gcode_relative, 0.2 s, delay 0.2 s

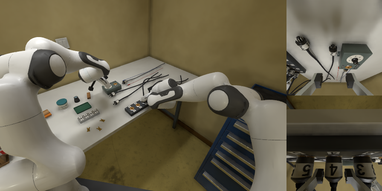R 729 88 902, 45 53 -72, -76 65 0, 40. L 723 428 966, 32 -25 -91, 61 79 0, 45. Camera -78 13 1528, 78 12 -61, 15 -99 0

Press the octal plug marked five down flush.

T1 G91 G1 X-9.7 Y-14.2 Z17.8
T2 G91 G1 X-0.2 Y0.5 Z0.0
